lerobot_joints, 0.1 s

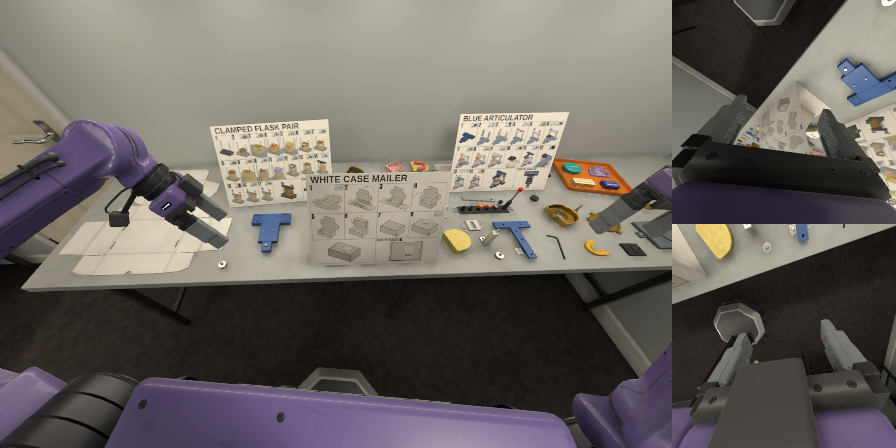R joints 148 4 -50 86 47 -84 -30, 434 -548 325, 0 0 -100, 0 -100 0, 94. L joints 148 85 46 119 -24 -102 6, 402 279 290, -1 -48 -88, 86 45 -25, 94. Torso joints 816. Base. Head 4 52. Camera 125 5 675, 62 4 -79, 7 -100 0
{"right_j1.pos": 148.5, "right_j2.pos": 4.2, "right_j3.pos": -50.3, "right_j4.pos": 86.3, "right_j5.pos": 46.9, "right_j6.pos": -84.3, "right_j7.pos": -30.3, "right_grip.pos": 100, "left_j1.pos": 147.9, "left_j2.pos": 85.3, "left_j3.pos": 46.1, "left_j4.pos": 119.0, "left_j5.pos": -23.9, "left_j6.pos": -101.7, "left_j7.pos": 6.5, "left_grip.pos": 100, "t1.pos": 816.1, "forward.pos": 0.0, "left.pos": 0.0, "turn_left.pos": 0.0, "pan.pos": 4.1, "tilt.pos": 51.9}

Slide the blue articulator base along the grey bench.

{"right_j1.pos": 148.5, "right_j2.pos": 4.2, "right_j3.pos": -50.3, "right_j4.pos": 86.3, "right_j5.pos": 46.9, "right_j6.pos": -84.2, "right_j7.pos": -30.3, "right_grip.pos": 100, "left_j1.pos": 148.5, "left_j2.pos": 86.9, "left_j3.pos": 45.1, "left_j4.pos": 118.4, "left_j5.pos": -31.2, "left_j6.pos": -114.7, "left_j7.pos": 18.2, "left_grip.pos": 100, "t1.pos": 816.4, "forward.pos": 0.0, "left.pos": 0.0, "turn_left.pos": 0.0, "pan.pos": 4.1, "tilt.pos": 51.9}
